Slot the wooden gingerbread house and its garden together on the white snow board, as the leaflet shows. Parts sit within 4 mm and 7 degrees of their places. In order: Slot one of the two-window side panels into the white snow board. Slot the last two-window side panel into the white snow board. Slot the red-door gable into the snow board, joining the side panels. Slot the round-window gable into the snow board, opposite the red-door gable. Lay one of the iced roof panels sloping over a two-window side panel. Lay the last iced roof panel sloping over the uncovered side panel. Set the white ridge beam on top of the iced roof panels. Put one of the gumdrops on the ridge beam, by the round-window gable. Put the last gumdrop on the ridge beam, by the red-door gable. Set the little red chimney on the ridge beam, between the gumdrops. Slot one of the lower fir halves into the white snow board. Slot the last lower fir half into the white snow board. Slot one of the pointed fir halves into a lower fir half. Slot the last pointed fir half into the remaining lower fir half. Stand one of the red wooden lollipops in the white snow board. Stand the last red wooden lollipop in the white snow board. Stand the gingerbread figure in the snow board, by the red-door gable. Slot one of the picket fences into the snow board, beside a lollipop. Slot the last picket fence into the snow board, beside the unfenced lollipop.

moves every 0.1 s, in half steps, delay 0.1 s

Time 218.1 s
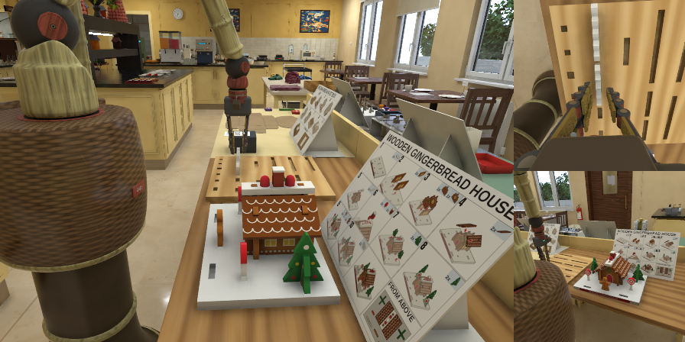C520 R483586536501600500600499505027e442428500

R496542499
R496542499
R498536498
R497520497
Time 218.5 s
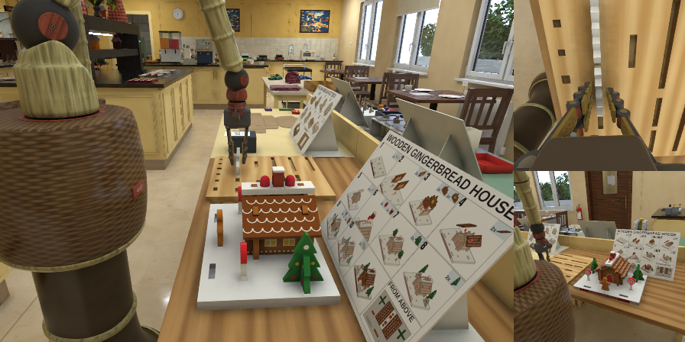C520 R483597536501600500600499505027e445435503

hold
R498496498
R498496498502500500473
hold
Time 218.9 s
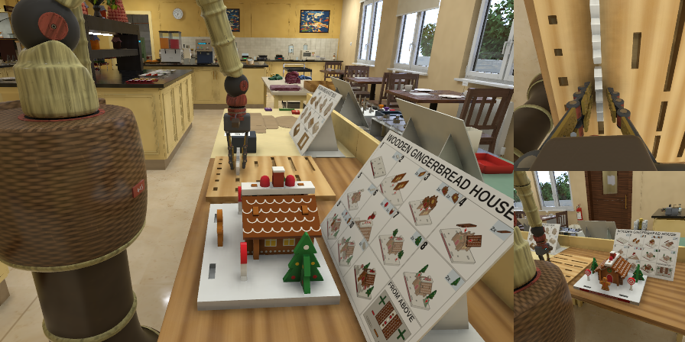C520 R483598536502600501600498505027e445436503

hold
hold
hold
hold
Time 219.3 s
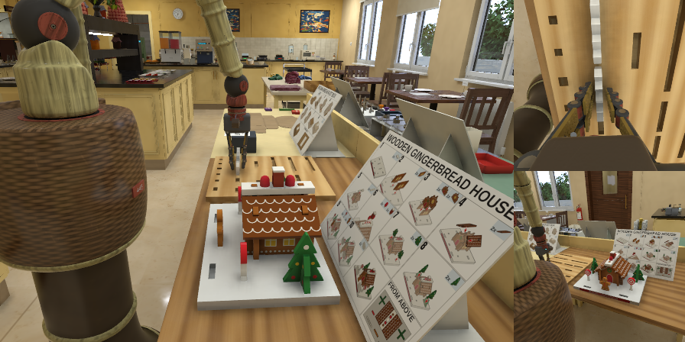C520 R483599536501600501600498505017e446436503

hold
hold
hold
hold
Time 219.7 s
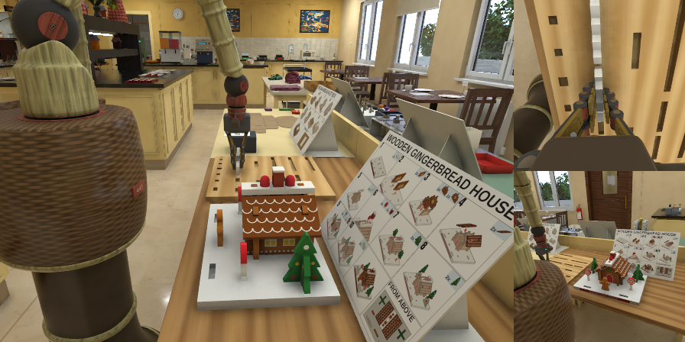C520 R483599536501600501600498505011e446436503

hold
hold
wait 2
R498494498
hold
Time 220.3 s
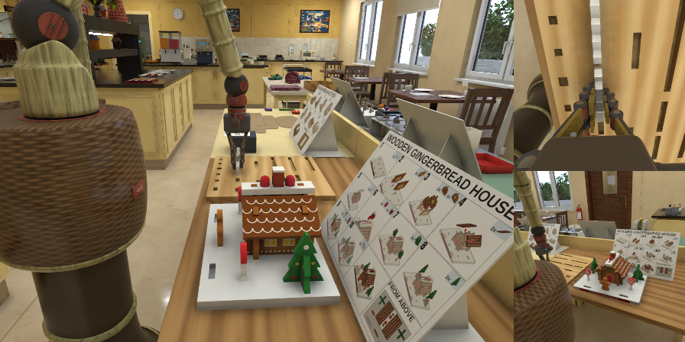C520 R483598536501600501600498505011e446436503

hold
hold
R497462497
R496428493
R497406476
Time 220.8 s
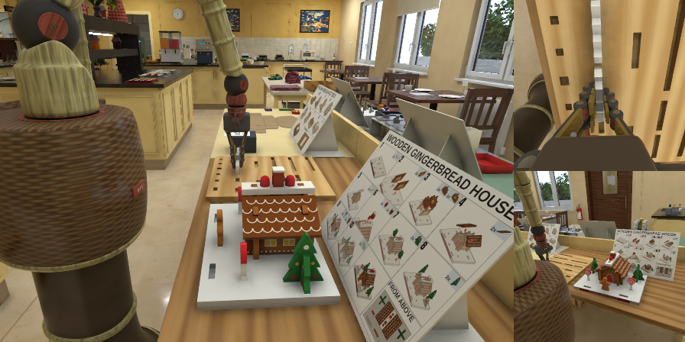C520 R483593536502600501600498505011e443430500

R495408452
R498426427
R497452404
R496472392498498500500
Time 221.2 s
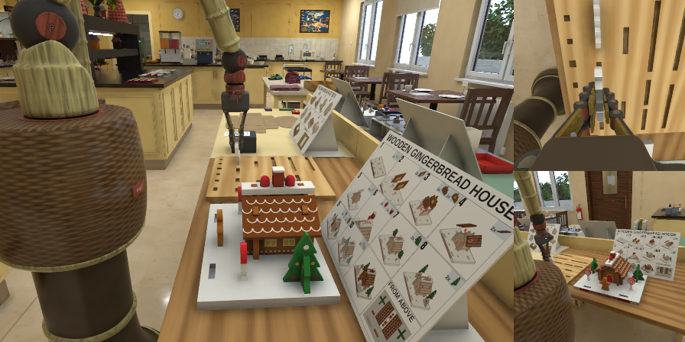C520 R482576524502600502600498505011e438416487

R495484388
R493488387
R493486389
R493486387
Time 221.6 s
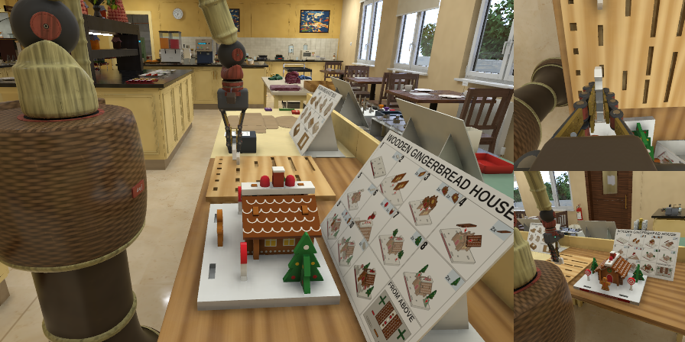C520 R482573503502600502600498506011e437412477

R493488387
R495488386
R495488388498498500500
R495488388
